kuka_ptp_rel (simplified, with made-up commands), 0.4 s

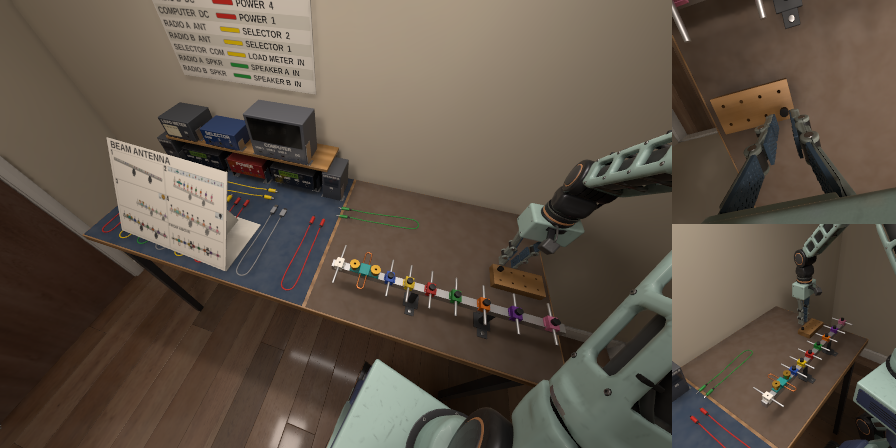R joints 9 36 8 100 -7 44 -14, 534 -32 83, 0 0 -100, -27 96 0, 20. Torso joints 344. Head 33 52. Camera -17 176 674, 52 34 -78, 55 -84 0

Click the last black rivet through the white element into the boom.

PTP_REL {A1 -0.09, A2 0.86, A3 -0.13, A4 -0.13, A5 -0.11, A6 -0.69, A7 0.06}
